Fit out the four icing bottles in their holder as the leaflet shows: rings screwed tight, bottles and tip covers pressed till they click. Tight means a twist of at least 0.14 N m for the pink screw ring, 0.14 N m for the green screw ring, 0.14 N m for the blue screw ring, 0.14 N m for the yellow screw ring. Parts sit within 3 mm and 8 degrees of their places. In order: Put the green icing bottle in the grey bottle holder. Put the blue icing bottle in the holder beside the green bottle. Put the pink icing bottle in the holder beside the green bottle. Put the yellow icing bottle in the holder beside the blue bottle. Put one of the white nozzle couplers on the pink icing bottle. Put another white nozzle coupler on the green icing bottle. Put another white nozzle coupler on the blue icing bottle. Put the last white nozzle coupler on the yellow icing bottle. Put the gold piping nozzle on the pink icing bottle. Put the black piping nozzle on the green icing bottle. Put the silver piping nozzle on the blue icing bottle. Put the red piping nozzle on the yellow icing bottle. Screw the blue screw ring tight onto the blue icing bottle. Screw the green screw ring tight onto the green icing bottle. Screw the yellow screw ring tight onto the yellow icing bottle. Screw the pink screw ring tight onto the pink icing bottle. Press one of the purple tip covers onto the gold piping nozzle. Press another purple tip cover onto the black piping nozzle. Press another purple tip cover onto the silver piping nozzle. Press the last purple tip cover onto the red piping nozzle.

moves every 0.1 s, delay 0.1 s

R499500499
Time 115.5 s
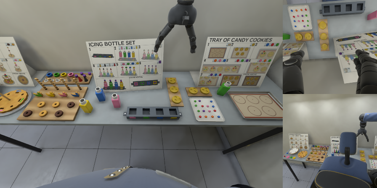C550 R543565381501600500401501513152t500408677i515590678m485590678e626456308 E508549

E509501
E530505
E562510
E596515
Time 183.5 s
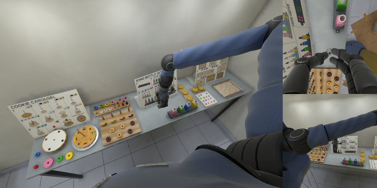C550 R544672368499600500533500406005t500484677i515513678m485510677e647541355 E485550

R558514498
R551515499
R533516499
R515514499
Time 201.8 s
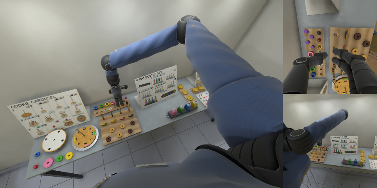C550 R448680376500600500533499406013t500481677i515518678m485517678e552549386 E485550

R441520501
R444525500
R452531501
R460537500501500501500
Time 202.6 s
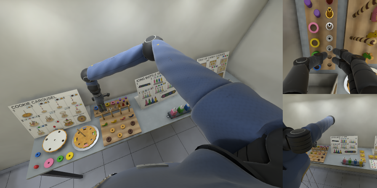C550 R420700376500600500533500406013t500481677i515517678m485517678e520565380 E485550

hold
hold
hold
hold
R503499500
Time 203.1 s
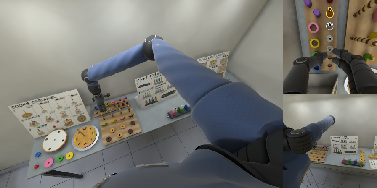C550 R420700376500600500533500406013t500481677i515517678m485517678e521565380 E485550

hold
hold
hold
R501504499
R501508499
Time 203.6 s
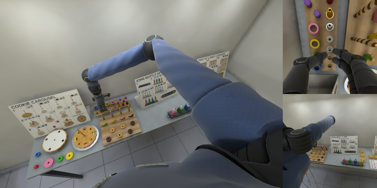C550 R421700377500600500533500406013t500481677i515517678m485517678e521566380 E485550

R501512499
R501513499
R501512499
R501509499t500505500i500495500m500497501
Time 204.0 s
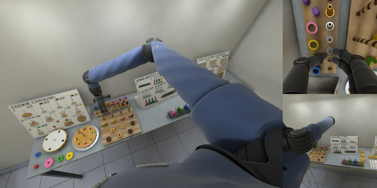C550 R421705376500600500533500406013t500481677i515517678m485517678e520569379 E485550

R501505499m500496501
Rt500506500i500494500m500495500
Rt500501500i500499500m500494500
Rm500494499
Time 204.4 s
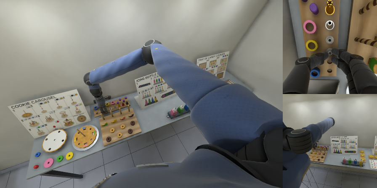C550 R420707376500600500533500406006t500485677i515513679m485513678e520570379 E485550

Rt500500499m500494500
Rt500503499i500497499m500500499
hold
hold
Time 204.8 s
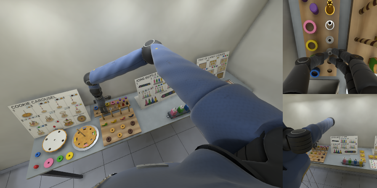C550 R420707376500600500533500406003t500485677i515513679m485509677e520570379 E485550

hold
R502495499
R502488499
R503476500
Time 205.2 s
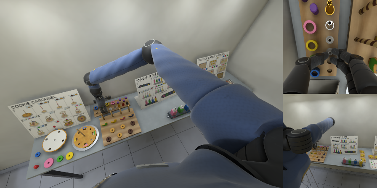C550 R421706376500600500533500406004t500486677i515514679m485511677e521569379 E485550

R506467500
R521461500
R537461499e533474511
R551466500e542476511
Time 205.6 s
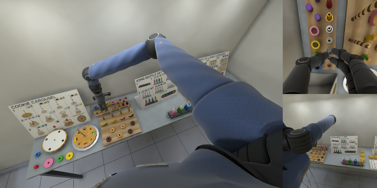C550 R429690377499600501533501406004t500486677i515514679m485511677e531558383 E485550

R558472500e550480510
R561478501e554485507
R563484500e555490505
R564484501e556489502
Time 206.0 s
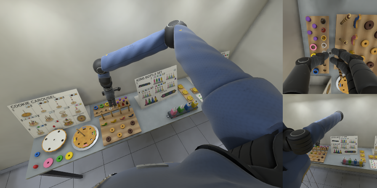C550 R453680378499600501533502406004t500486677i515514679m485511677e555549386 E485550

R565490498e557494499
R565488501e558489496
R565492500e557493494
R565493500e558494490
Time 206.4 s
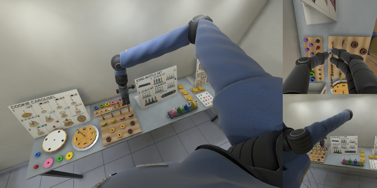C550 R476676378499600501533501406004t500486677i515514679m485511677e582545385 E485550

R564493500e557494488
R565495500e557497484
R565493501e559495481
R565499499e555499479
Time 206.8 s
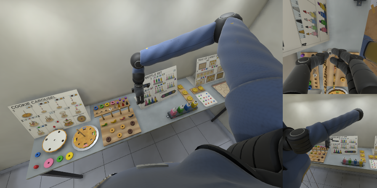C550 R503673379499600501533501406004t500486677i515514679m485511677e608541377 E485550

R564495501
R564498500
R565499500
R565499500e552500467
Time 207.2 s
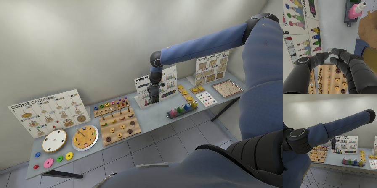C550 R534672380499600500533501406004t500486677i515514679m485511677e634541364 E485550

R564500500e548498466
R563500501e546499464
R563501500e542503463
R563503500e541505461
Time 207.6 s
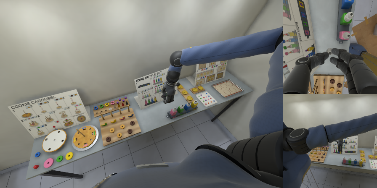C550 R557672381499600500533500406004t500486677i515514679m485511677e656541347 E485550

R563503500e537504461
R564505500
R563507500
R557510500
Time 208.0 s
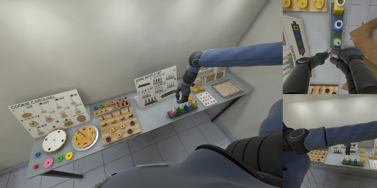C550 R587675382499600500533500406004t500486677i515514679m485511677e673544327 E485550

R551512500
R533513500
R515512500
R503508500
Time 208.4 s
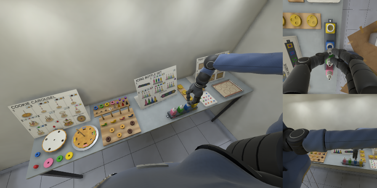C550 R602680382499600500533500406004t500486677i515514679m485511677e679547317 E485550

hold
hold
hold
hold
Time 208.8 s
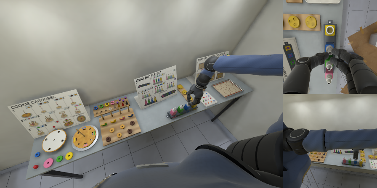C550 R603681382500600500533500406004t500486677i515514679m485511677e679547317 E485550

hold
R498499499
R497499499
hold
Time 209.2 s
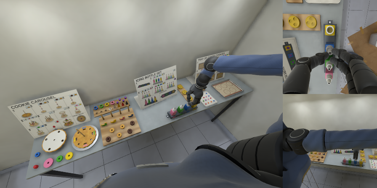C550 R602681382500600500533500406004t500486677i515514679m485511677e679547318 E485550

hold
R500503499
R500506499
R500508499
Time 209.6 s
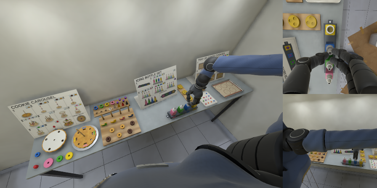C550 R602683382500600500533500406004t500486677i515514679m485511677e679547318 E485550

R500507500
Re496505506
hold
hold
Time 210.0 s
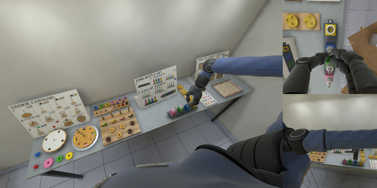C550 R602685382500600500533500406004t500486677i515514679m485511677e679549318 E485550

hold
hold
Rt500501500i500499500
Rt500499500i500501500m500501500
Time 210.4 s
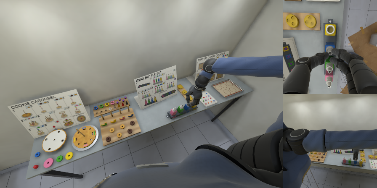C550 R602685382500600500533500406004t500486677i515514679m485511677e679549318 E485550

Rt500498500i500502500m500503500
Rt500496500i500504500m500504500
Rt500495500i500504500m500505500
hold
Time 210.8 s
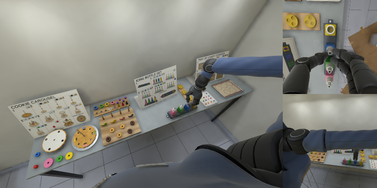C550 R602684382500600500533500406013t500481677i515518679m485515677e679549318 E485550

Rt500499499i500501499
Rm500502500
hold
Rm500501501
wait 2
R498491498i500499500
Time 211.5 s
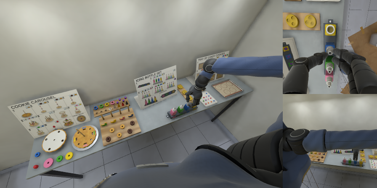C550 R602684382500600500533500406014t500481676i515518678m485517678e679549318 E485550

R495481498
R482471498
R467466498
R452469499e477489536
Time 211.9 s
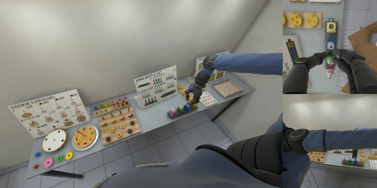C550 R593672382500600501533501406014t500481676i515517678m485517678e678547320 E485550

R443476499e467489547
R438483500e460489553
R438489499e458493552
R437491498e453494552
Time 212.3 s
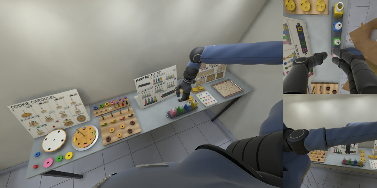C550 R567666382500600500533500406014t500481676i515517678m485517678e665542338 E485550

R437494498e452494550
R437496498e448498548
R437498498e445498546
R438501498e443500543
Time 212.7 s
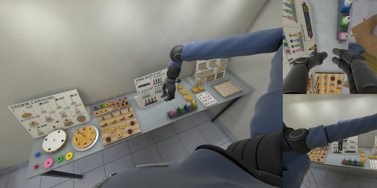C550 R544665381501600500533500406014t500481676i515517678m485517678e644540357 E485550

R437500500
R437503499
R438503499
R439505499e439507529
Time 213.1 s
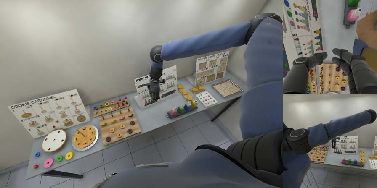C550 R517666381500600500533500406014t500481676i515517678m485517678e620541372 E485550

R439506499e436506527
R439507499e436508523
R438507499
R440512498
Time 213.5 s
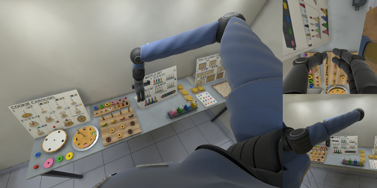C550 R487670381500600500533500406014t500481676i515517678m485517678e594543382 E485550

R439510500
R441513499e435514510
R441515499e437514506
R442516499e437517503
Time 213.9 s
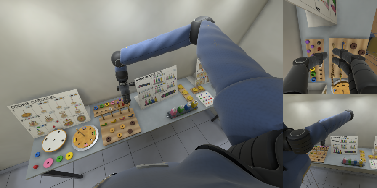C550 R462676381500600499533499406014t500481676i515517678m485517678e567548386 E485550

R443519499e438520500
R444523499e439523496
R447527500e442526493
R453533500e446528491
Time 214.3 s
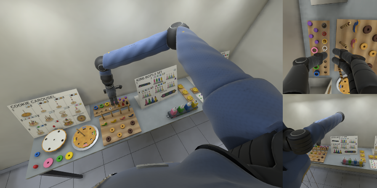C550 R440686380501600499533499406014t500481676i515517678m485517678e542557385 E485550

R463539499
R479532500
R492523500
R501512499
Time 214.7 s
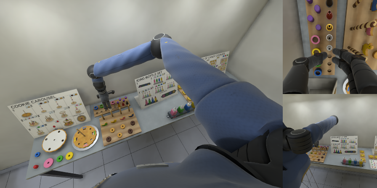C550 R429698380500600499533499406014t500481676i515517678m485517678e530566382 E485550

R503504499
hold
hold
R501499499
hold
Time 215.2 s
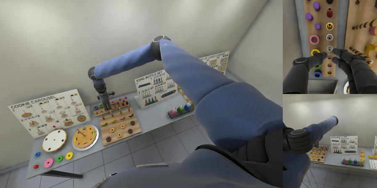C550 R429699380500600500533500406014t500481676i515517678m485517678e531567382 E485550

R502499499
R503499499
R503499500
hold
hold
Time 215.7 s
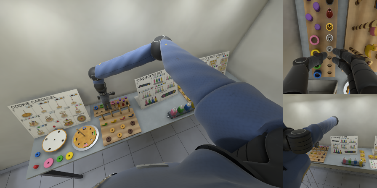C550 R430699380500600500533500406014t500481676i515517678m485517678e531567382 E485550

hold
R501504499
R501509499
R501512499
R501512499
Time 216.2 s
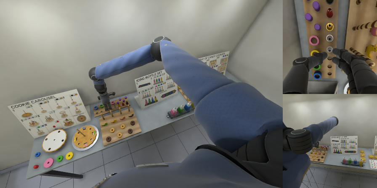C550 R430703380500600500533500406014t500481676i515517678m485517678e530569382 E485550

R501512499
R502510499t500503500i500496500m500495500
R502505499t500504500i500495500m500494500
Rt500504500i500495500
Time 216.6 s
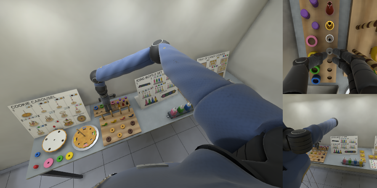C550 R430707380500600500533500406009t500483676i515515678m485514678e530572381 E485550

Rt500504501i500495500m500494500
Rt500499500i500499500m500494500
Rt500500499i500499499m500499499
hold
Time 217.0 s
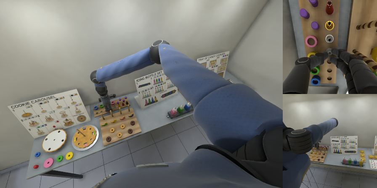C550 R430707380500600500533500406004t500484677i515513679m485508678e530572381 E485550

Rt500503499i500498499m500501499
hold
hold
R501495500
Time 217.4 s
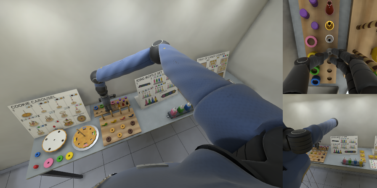C550 R430707380500600500533500406004t500485676i515513678m485510677e530572381 E485550

R501488500t500501500
R502476499
R505464499
R516454500e514470507
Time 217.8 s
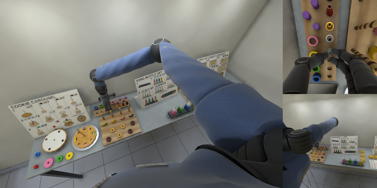C550 R430700380499600500533500406004t500485677i515513678m485510677e533566382 E485550

R530450500e526468508
R543455501e539472508
R552462501
R557472501
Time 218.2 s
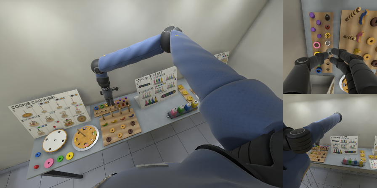C550 R444681381499600501533501406004t500485677i515513678m485509677e550553386 E485550

R559475502
R561480501
R563483500
R564486501e556488493
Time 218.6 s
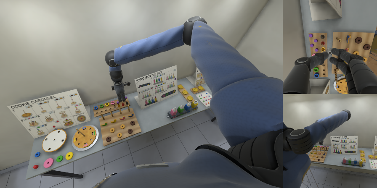C550 R471670382499600501533501406004t500485677i515513678m485509677e576546385 E485550

R564488501e554489490
R564490501e556492488
R564492501e556495484
R564493502e555494482
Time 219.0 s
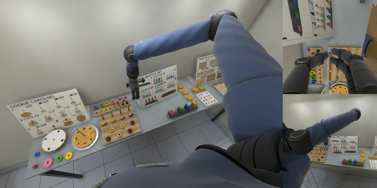C550 R498665383499600501533501406004t500485677i515513678m485509677e602541379 E485550

R564497500
R564493502
R565498500
R564498501e551500471
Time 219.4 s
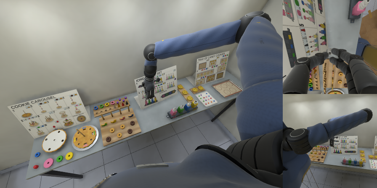C550 R525664384499600500533501406004t500485677i515513678m485509677e628540368 E485550

R564499501e549498469
R563500501e545500468
R563500501e543503466
R563502501e542506464
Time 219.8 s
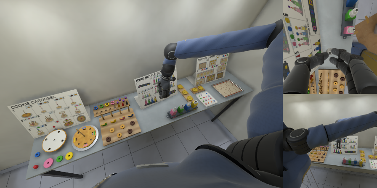C550 R548664385499600500533500406004t500485677i515513678m485509677e650540352 E485550

R564503501e541505462
R562504501e535505464
R562506501e531505465
R562507501e527506466
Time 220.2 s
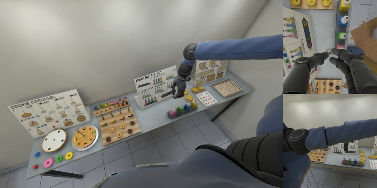C550 R575665387499600500533500406004t500485677i515513678m485509677e668542333 E485550

R561508501e526506466
R561511501e521508469
R560513501e518506472
R556519501
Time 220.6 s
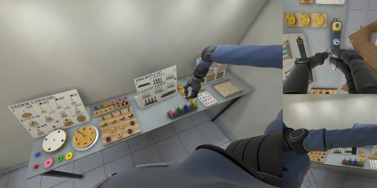C550 R601669388499600500533500406004t500485677i515513678m485509677e680545316 E485550

R550522501
R532523500
R515519499
R503510499
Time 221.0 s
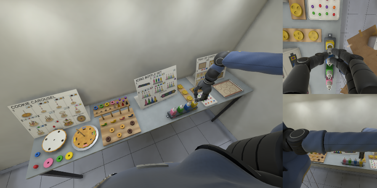C550 R619680389500600499533499406004t500485677i515513678m485509677e683548310 E485550

hold
R498499499501500500500
hold
hold
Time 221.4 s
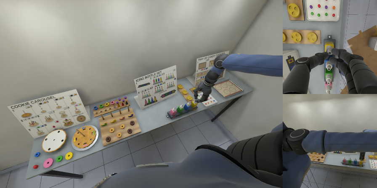C550 R619681389500600500533500406004t500485677i515513678m485509677e683548310 E485550

R499503499
R498508499
R498509499
R499507499
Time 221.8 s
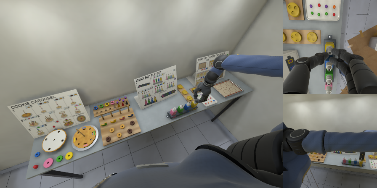C550 R619683389500600500533500406004t500485677i515513678m485509677e683549311 E485550

R500504499
hold
hold
hold
